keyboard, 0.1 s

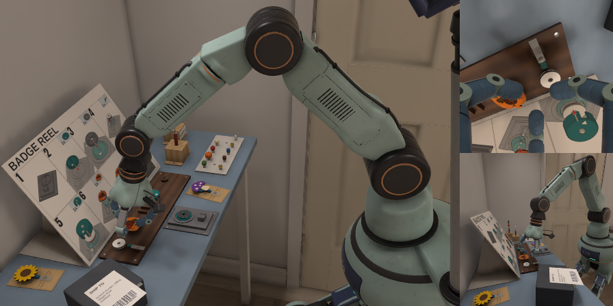R -272 755 871, -22 98 1, -92 -20 -35, 33, tips 0 -24 133, 21 12 133, -21 12 133. Camera 1578, -2 54 84, 100 4 0

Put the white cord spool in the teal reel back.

> a3 f2 s3 q1 j1 x1
